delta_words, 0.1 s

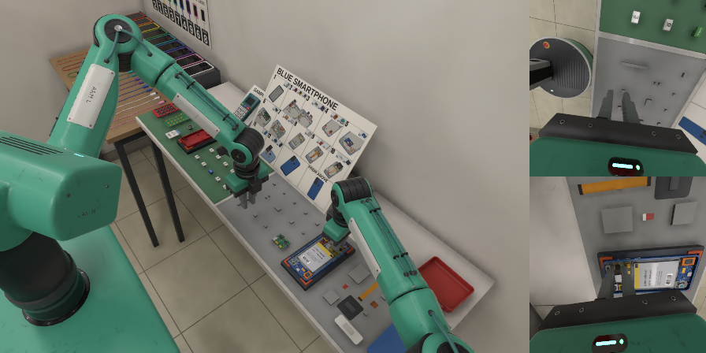R 204 803 535, 3 100 4, -73 4 -68, 14. L -42 774 657, -1 100 0, 79 1 62, 17. Base. Camera 839, 1 71 70, 100 -1 0

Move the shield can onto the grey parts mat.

R up 3 close 1 L right 0 B500500500
